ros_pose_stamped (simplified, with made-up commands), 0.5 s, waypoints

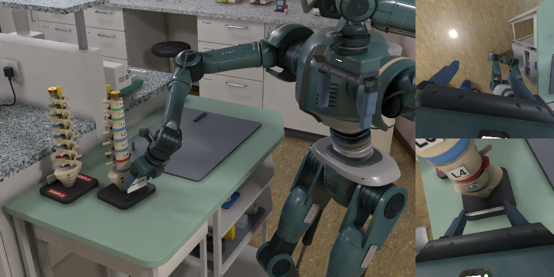R 571 -252 870, 32 -50 -81, -90 -42 -10, 79. L 323 334 1261, 0 0 -100, 0 -100 0, 110. Base. Camera 954 999 1639, -40 -80 -44, -89 46 -2
right_pose: {position: {x: 0.5713, y: -0.2518, z: 0.8698}, orientation: {x: 0.792, y: -0.525, z: 0.285, w: 0.127}}
right_gripper: {position: 0.0792}
left_pose: {position: {x: 0.3225, y: 0.3341, z: 1.2614}, orientation: {x: 1.000, y: 0.000, z: 0.000, w: 0.000}}
left_gripper: {position: 0.1100}
base: {forward: 0.0000, left: 0.0000, turn_left: 0.000}

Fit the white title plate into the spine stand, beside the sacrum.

right_pose: {position: {x: 0.5705, y: -0.2547, z: 0.8593}, orientation: {x: 0.789, y: -0.527, z: 0.291, w: 0.123}}
right_gripper: {position: 0.0754}
left_pose: {position: {x: 0.3226, y: 0.3344, z: 1.2613}, orientation: {x: 1.000, y: 0.000, z: 0.000, w: 0.000}}
